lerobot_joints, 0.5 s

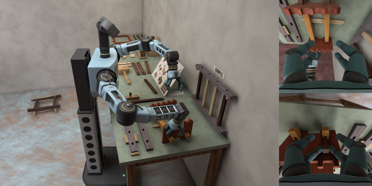R joints 78 67 -89 90 -79 79 4, 470 -328 109, -9 26 -96, -96 -28 1, 51, tips 18 -34 131, 19 34 131, -19 15 129, -19 -14 129. L joints 105 9 -95 77 -73 70 83, 504 -93 272, 10 -33 -94, 96 28 0, 52, tips 19 34 131, 19 -34 131, -19 -35 131, -19 34 131. Torso joints 715. Base. Camera 253 -1308 1010, 1 85 -53, 100 -2 0
{"right_j1.pos": 78.1, "right_j2.pos": 67.0, "right_j3.pos": -88.7, "right_j4.pos": 90.1, "right_j5.pos": -78.5, "right_j6.pos": 79.2, "right_j7.pos": 4.1, "right_grip.pos": 46, "right_thumb_x.pos": 18.4, "right_thumb_y.pos": -33.6, "right_thumb_z.pos": 130.5, "right_index_x.pos": 18.6, "right_index_y.pos": 34.0, "right_index_z.pos": 130.8, "right_middle_x.pos": -18.6, "right_middle_y.pos": 14.9, "right_middle_z.pos": 129.2, "right_ring_x.pos": -18.6, "right_ring_y.pos": -13.9, "right_ring_z.pos": 128.7, "left_j1.pos": 104.5, "left_j2.pos": 9.2, "left_j3.pos": -95.0, "left_j4.pos": 77.3, "left_j5.pos": -73.5, "left_j6.pos": 70.3, "left_j7.pos": 83.1, "left_grip.pos": 46, "left_thumb_x.pos": 19.0, "left_thumb_y.pos": 33.7, "left_thumb_z.pos": 131.4, "left_index_x.pos": 18.6, "left_index_y.pos": -34.0, "left_index_z.pos": 130.9, "left_middle_x.pos": -18.6, "left_middle_y.pos": -34.6, "left_middle_z.pos": 131.4, "left_ring_x.pos": -18.6, "left_ring_y.pos": 34.0, "left_ring_z.pos": 131.4, "t1.pos": 714.8, "forward.pos": 0.0, "left.pos": 0.0, "turn_left.pos": 0.0}

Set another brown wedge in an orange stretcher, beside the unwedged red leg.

{"right_j1.pos": 77.1, "right_j2.pos": 66.7, "right_j3.pos": -89.0, "right_j4.pos": 89.8, "right_j5.pos": -78.9, "right_j6.pos": 78.0, "right_j7.pos": 3.9, "right_grip.pos": 46, "right_thumb_x.pos": 18.4, "right_thumb_y.pos": -33.8, "right_thumb_z.pos": 130.5, "right_index_x.pos": 18.6, "right_index_y.pos": 34.3, "right_index_z.pos": 130.9, "right_middle_x.pos": -18.6, "right_middle_y.pos": -0.9, "right_middle_z.pos": 122.2, "right_ring_x.pos": -18.6, "right_ring_y.pos": 1.6, "right_ring_z.pos": 121.9, "left_j1.pos": 104.5, "left_j2.pos": 9.2, "left_j3.pos": -94.9, "left_j4.pos": 77.3, "left_j5.pos": -73.5, "left_j6.pos": 70.3, "left_j7.pos": 83.1, "left_grip.pos": 46, "left_thumb_x.pos": 19.0, "left_thumb_y.pos": 33.6, "left_thumb_z.pos": 131.4, "left_index_x.pos": 18.6, "left_index_y.pos": -34.0, "left_index_z.pos": 130.9, "left_middle_x.pos": -18.6, "left_middle_y.pos": -34.5, "left_middle_z.pos": 131.4, "left_ring_x.pos": -18.6, "left_ring_y.pos": 33.9, "left_ring_z.pos": 131.4, "t1.pos": 714.8, "forward.pos": 0.0, "left.pos": 0.0, "turn_left.pos": 0.0}
